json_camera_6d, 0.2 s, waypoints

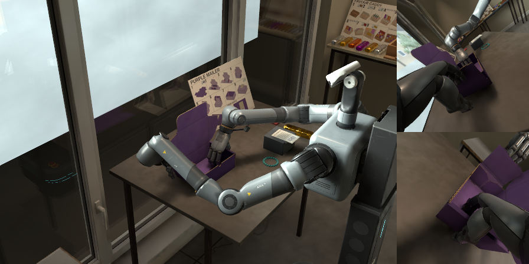R 109 131 2148, 6 78 62, -63 51 -59, 52, tips 17 12 124, 27 80 124, 6 81 124, -16 81 121. L -86 156 1902, 15 69 70, -54 66 -53, 53, tips 17 -12 124, 27 -84 125, 6 -81 124, -16 -81 121. Camera 1263, 0 -85 -53
{"right": {"position": [0.109, 0.131, 2.148], "rotation": [0.776, 0.353, -0.522, -0.628, 0.510, -0.588], "gripper": 0.052, "thumb": [0.017, 0.012, 0.124], "index": [0.027, 0.080, 0.124], "middle": [0.006, 0.081, 0.124], "ring": [-0.016, 0.081, 0.121]}, "left": {"position": [-0.086, 0.156, 1.902], "rotation": [0.829, 0.297, -0.475, -0.538, 0.657, -0.529], "gripper": 0.053, "thumb": [0.017, -0.012, 0.124], "index": [0.027, -0.084, 0.125], "middle": [0.006, -0.081, 0.124], "ring": [-0.016, -0.081, 0.121]}}

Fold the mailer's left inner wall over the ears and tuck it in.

{"right": {"position": [0.108, 0.149, 2.161], "rotation": [0.771, 0.359, -0.526, -0.631, 0.542, -0.555], "gripper": 0.063, "thumb": [0.017, 0.013, 0.124], "index": [0.029, 0.103, 0.123], "middle": [0.006, 0.081, 0.124], "ring": [-0.015, 0.081, 0.121]}, "left": {"position": [-0.069, 0.137, 1.919], "rotation": [0.779, 0.334, -0.531, -0.611, 0.593, -0.524], "gripper": 0.052, "thumb": [0.017, -0.012, 0.124], "index": [0.027, -0.081, 0.125], "middle": [0.006, -0.081, 0.125], "ring": [-0.016, -0.081, 0.121]}}
